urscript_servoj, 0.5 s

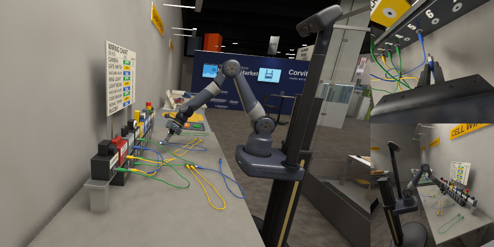R joints 4 43 91 50 26 -42, 610 37 82, 47 30 -83, 1 -94 -34, 12. Torso joints 530. Base. Camera 505 1039 474, 0 -97 -26, -100 -2 9
servoj([0.0706, 0.7460, 1.5948, 0.8771, 0.4546, -0.7334])
rq_move(227)
set_torso([0.530])
set_base([0.000, 0.000, 0.0000])

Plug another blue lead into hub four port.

servoj([0.0197, 0.8401, 1.4776, 0.9596, 0.4976, -0.7044])
rq_move(255)
set_base([0.000, 0.000, 0.0001])
